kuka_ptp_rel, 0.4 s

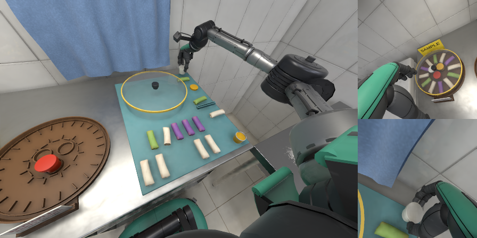R joints 99 48 -81 63 72 -57 23, 726 -361 63, 0 1 -100, 100 -8 0, 38, tips 15 20 124, 24 73 125, 6 73 125, -10 42 56, -22 41 51. L joints 120 109 -57 119 91 -102 27, 337 480 299, 0 0 -100, -94 -33 0, 96, tips 15 12 123, 21 -106 124, 4 -106 125, -13 -107 122, -28 -104 102. Torso joints 155. Base. Head -26 38. Camera 181 -38 387, 53 -34 -77, -43 -90 11

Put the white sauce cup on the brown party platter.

R: PTP_REL {A1 2.90, A2 1.89, A3 1.40, A4 10.25, A5 -0.86, A6 -6.00, A7 3.18}
R: GRIP(23.4)
R: SET_thumb({thumb_x 0.6, thumb_y 1.2, thumb_z 0.6})
R: SET_middle({middle_x 0.0, middle_y -1.4, middle_z -0.1})
R: SET_ring({ring_x 0.8, ring_y 1.3, ring_z -0.4})
